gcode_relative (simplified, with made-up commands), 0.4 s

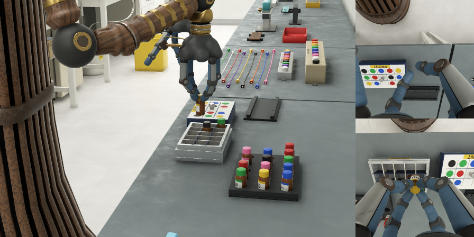R 493 -24 152, -1 0 -100, 76 66 -1, 16, tips 0 -17 179, 19 0 178, 0 19 179, -18 0 179. L 398 321 173, 1 0 -100, -65 76 0, 12, tips 0 16 179, 146 0 158, 0 -16 179, -146 0 158. Camera 676 -1697 625, -14 94 -31, 99 14 -2

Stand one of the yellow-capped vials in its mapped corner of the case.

T1 G91 G1 X-11.4 Y19.0 Z-31.8 A0.0 B0.0 C0.0 S2.0
T2 G91 G1 X0.0 Y0.0 Z0.0 A0.0 B0.0 C0.0 S11.7
